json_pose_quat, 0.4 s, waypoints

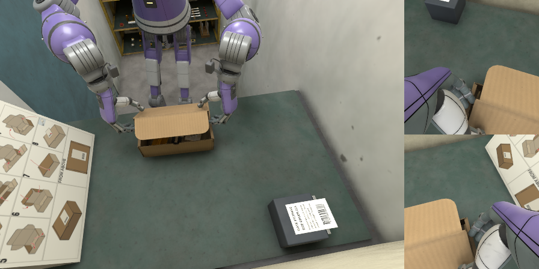R 585 82 1008, -33 51 -79, 78 -33 -54, 50, tips 15 15 124, 20 80 125, 4 80 125, -13 80 122. L 536 300 1001, -6 -65 -76, -50 -64 58, 45, tips 15 -16 125, 21 -76 125, 4 -76 126, -12 -77 121. Base. Camera 959 355 1557, -52 -9 -85, -13 99 -3
{"right": {"position": [0.585, 0.082, 1.008], "rotation": [0.322, -0.815, -0.483, 0.015], "gripper": 0.050, "thumb": [0.015, 0.015, 0.124], "index": [0.020, 0.080, 0.125], "middle": [0.004, 0.080, 0.125], "ring": [-0.013, 0.080, 0.122]}, "left": {"position": [0.536, 0.300, 1.001], "rotation": [0.341, 0.903, -0.255, 0.065], "gripper": 0.045, "thumb": [0.015, -0.016, 0.125], "index": [0.021, -0.076, 0.125], "middle": [0.004, -0.076, 0.126], "ring": [-0.012, -0.077, 0.121]}, "base": [0.000, 0.000, 0.000]}

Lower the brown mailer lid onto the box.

{"right": {"position": [0.549, 0.049, 1.036], "rotation": [0.157, -0.782, -0.603, -0.039], "gripper": 0.096, "thumb": [0.015, -0.010, 0.123], "index": [0.021, 0.102, 0.125], "middle": [0.004, 0.104, 0.125], "ring": [-0.013, 0.103, 0.122]}, "left": {"position": [0.536, 0.299, 1.000], "gripper": 0.042, "thumb": [0.015, -0.019, 0.125], "index": [0.020, -0.076, 0.125]}}
